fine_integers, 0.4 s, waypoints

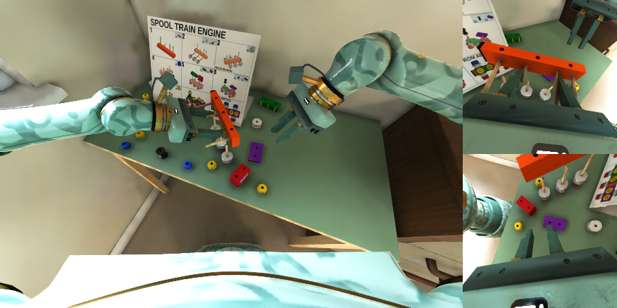R 446 -131 159, -9 50 -86, 98 18 -1, 27. L 482 46 161, 30 -81 -50, -94 -35 1, 66. Base. Camera 192 -1 487, 51 -1 -86, -1 -100 0
44628,-13083,15884,-17291,-20602,-4666,2674,48204,4576,16125,19060,-13200,10879,6570,0,0,0

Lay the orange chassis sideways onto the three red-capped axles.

44620,-13044,15897,-17295,-20606,-4662,2674,48684,6157,13008,19041,-13187,10892,5581,-2,-16,6
